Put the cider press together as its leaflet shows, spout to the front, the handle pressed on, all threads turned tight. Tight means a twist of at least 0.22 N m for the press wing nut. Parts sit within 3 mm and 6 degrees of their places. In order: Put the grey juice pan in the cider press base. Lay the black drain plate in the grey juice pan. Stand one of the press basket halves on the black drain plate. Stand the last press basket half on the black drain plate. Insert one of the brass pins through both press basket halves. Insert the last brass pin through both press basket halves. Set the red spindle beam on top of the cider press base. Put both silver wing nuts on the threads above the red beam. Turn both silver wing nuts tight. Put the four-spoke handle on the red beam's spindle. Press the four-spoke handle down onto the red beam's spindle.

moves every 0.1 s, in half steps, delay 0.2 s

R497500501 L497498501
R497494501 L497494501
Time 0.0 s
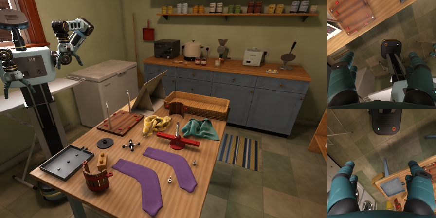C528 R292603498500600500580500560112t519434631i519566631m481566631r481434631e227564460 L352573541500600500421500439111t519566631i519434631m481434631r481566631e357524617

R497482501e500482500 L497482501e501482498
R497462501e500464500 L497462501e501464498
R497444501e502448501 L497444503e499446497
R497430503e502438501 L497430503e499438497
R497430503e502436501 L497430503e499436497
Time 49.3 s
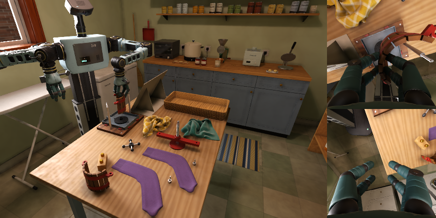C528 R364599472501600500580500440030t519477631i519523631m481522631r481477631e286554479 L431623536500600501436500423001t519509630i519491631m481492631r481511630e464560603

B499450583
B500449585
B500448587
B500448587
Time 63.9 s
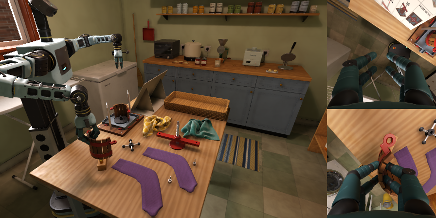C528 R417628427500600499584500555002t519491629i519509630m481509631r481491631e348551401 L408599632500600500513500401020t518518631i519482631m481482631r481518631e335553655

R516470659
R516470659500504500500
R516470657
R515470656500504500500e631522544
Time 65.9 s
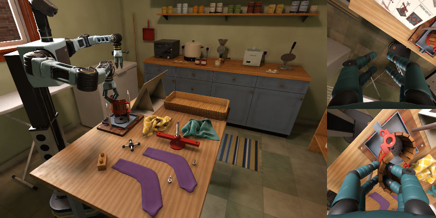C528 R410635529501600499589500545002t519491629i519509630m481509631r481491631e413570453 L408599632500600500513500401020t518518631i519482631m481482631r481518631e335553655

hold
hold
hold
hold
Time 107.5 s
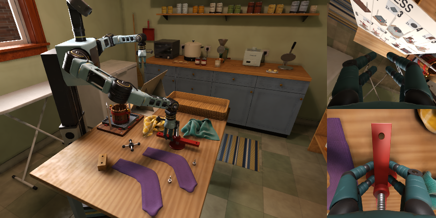C528 R511669481500600500538500592023t518481630i519519630m481519631r481480630e450581448 L456600635500600500510500401020t518518631i519482631m481482631r481518631e384553660

R500480500
R500458500
R500424500500506500500
R497394501500512500500e500450463
R489374506499520497500e497440455
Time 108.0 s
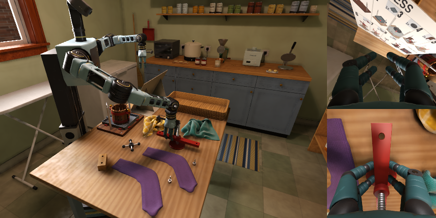C528 R512666481499600500539500592022t518481630i519519630m481519631r481480630e450579447 L457600635500600500510500401020t518518631i519482631m481482631r481518631e384553660

R479358515499526497500
R459368530499534497500
R441384547499540497500
R425404560497544497500
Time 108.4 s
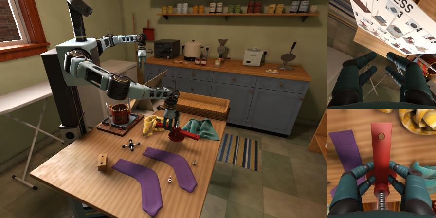C528 R509648483498600501550500587022t518481630i519519630m481519631r481480630e450571440 L456599635500600500510500401020t518518631i519482631m481482631r481518631e384553660

R415418568497546497500
R409426572497546497500
R406430573499546497500
R404432573499546497500e504486502
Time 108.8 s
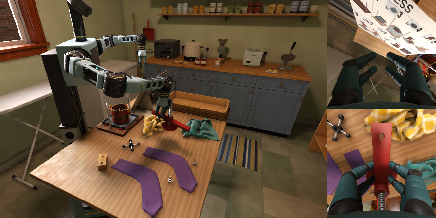C528 R498636493499600501568500573022t518481630i519519630m481519631r481481630e448567436 L457600635500600500510500401020t518518631i519482631m481482631r481518631e384553660

R404434573499546497500e508486508
R405432575499548497500e515482517
R405432575498548499500e520484526
R404432574496548498500e524484532
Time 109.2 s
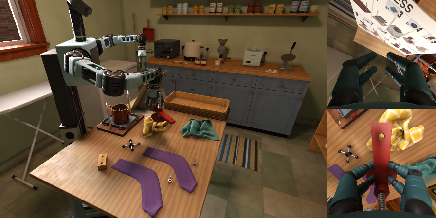C528 R484627504499600502584500555022t518481630i519519630m481519631r481480630e448565436 L456600635500600500510500401020t518518631i519482631m481482631r481518631e384553660

R404434573496546498500e527486539
R404434573496546498500e530486547
R404436573498546499500e532484557
R402442574498548499500e534486564
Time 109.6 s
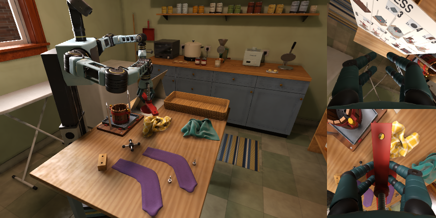C528 R471618515500600502595500532022t518481630i519519630m481519631r481480630e451564440 L456600635500600500510500401020t518518631i519482631m481482631r481518631e384553660

R401450575498548499500e535486576
R398464578496550498500e536494585
R397480580496550500500e534502595
R397498580497550501500e528508603
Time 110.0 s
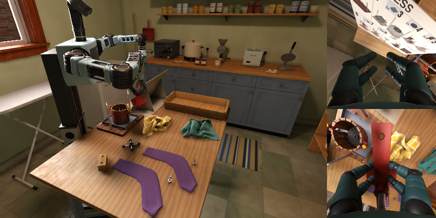C528 R454611528500600502600500504022t518481630i519519630m481519631r481481630e456562449 L456600635500600500510500401020t518518631i519482631m481482631r481518631e384553660

R398512578497548501500t501536478m500449455e522512607
R399524575497548501500
R401530571497546501500
R410530564497542501500
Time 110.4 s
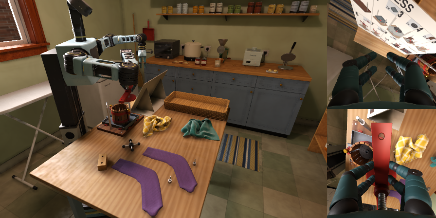C528 R439614541501600502598500479022t519481630i519519630m481519631r481480630e460564465 L456600635500600500510500401020t518518631i519482631m481482631r481518631e384553660

R425526553497534501500
R448514535497524501500
hold
hold
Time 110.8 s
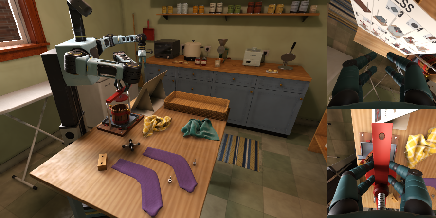C528 R429618549501600501593500463022t519481630i519520630m481519631r481480630e460568478 L456600635500600500510500401020t518518631i519482631m481482631r481518631e384553660

hold
hold
hold
R496498500496498500500
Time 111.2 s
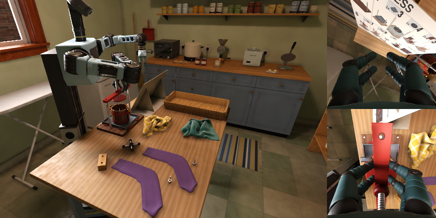C528 R428619549501600502592500460022t519481630i519520630m481519631r481480630e460568479 L456600635500600500510500400020t518518631i519482631m481482631r481518631e384553660

R496502500494498500500
R494506500
R494506498494498500500
R495506496
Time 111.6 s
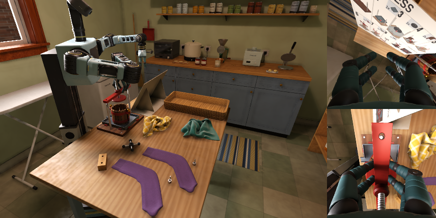C528 R428620550502600500592499461022t519481630i519520630m481519631r481480630e459569481 L456600635500600500510500401020t518518631i519482631m481482631r481518631e384553660

R497504497
R497504497t499535479
hold
R499498497
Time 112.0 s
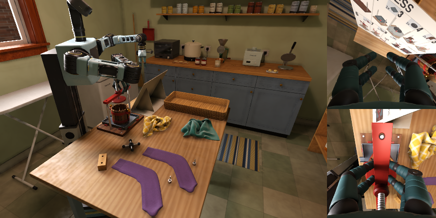C528 R427622550502600500592498462022t519481630i519519630m481519631r481480630e459569481 L456600635500600500510500401020t518518631i519482631m481482631r481518631e384553660

hold
hold
hold
R497494497495500502500
R498496495
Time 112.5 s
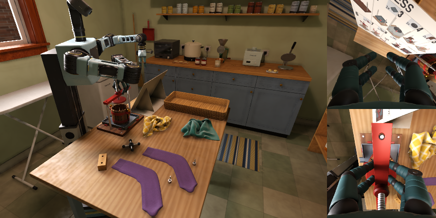C528 R428622550502600500592498461022t518481630i519519630m481519631r481480630e459570481 L456600635500600500510500401020t518518631i519482631m481482631r481518631e384553660

R498500495493502501500
R498502495493500501500
R499506497492500503500
R498508499492498503500
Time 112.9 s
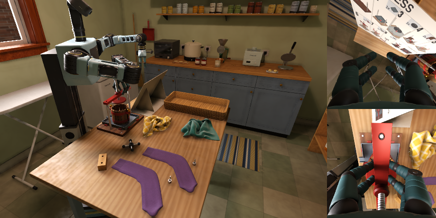C528 R428623550501600498592498460022t518481630i519519630m481519631r481480630e459570481 L456600635500600500510500401020t518518631i519482631m481482631r481518631e384553660

R498512499492498503500
R496514498492500503500
R497516497
R497516497495500502500
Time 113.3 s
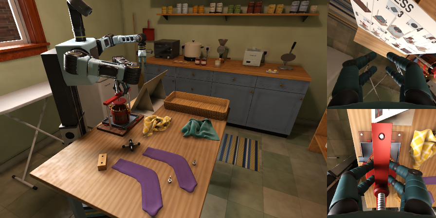C528 R428626550500600495592498461022t518481630i519519630m481519631r481480630e459571482 L456600635500600500510500401020t518518631i519482631m481482631r481518631e384553660

R497514497
R497512497
R497508497
R499506497
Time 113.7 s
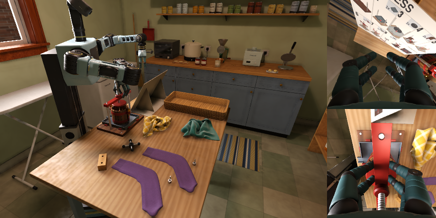C528 R428630550500600495592498461022t518481630i519519630m481519631r481480630e458573483 L456600635500600500510500401020t518518631i519482631m481482631r481518631e384553660

hold
hold
hold
R497502497497500501500t500528486i500457471m500456469r500542471
Rt500510497i500483494m500482494r500517494
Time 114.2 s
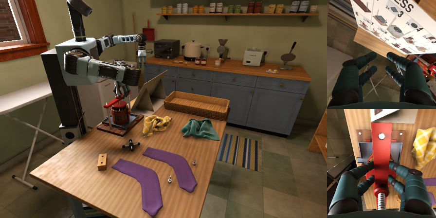C528 R428631550500600495592498461023t518481630i519519630m481519631r481480630e458573482 L456600635500600500510500401020t518518631i519482631m481482631r481518631e384553660

Rt500499500i500501500m500501500r500499500
Rt500497500i500503500m500503500r500497500
Rt500495500i500505500m500504499r500495500
R499502497t500491501i500508500m500509499r500492500
Ri500508500
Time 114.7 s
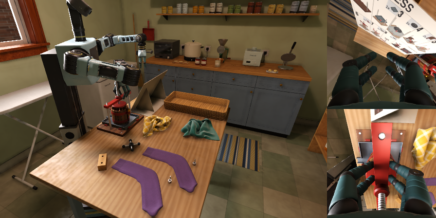C528 R427631550499600494592498461030t518477630i519523631m481523631r481477630e458573483 L456600635500600500510500401020t518518631i519482631m481482631r481518631e384553660

Rt500495501i500505500m500506500
hold
hold
R499478497 L505498483500484500500
R499454497 L512498466500468500500
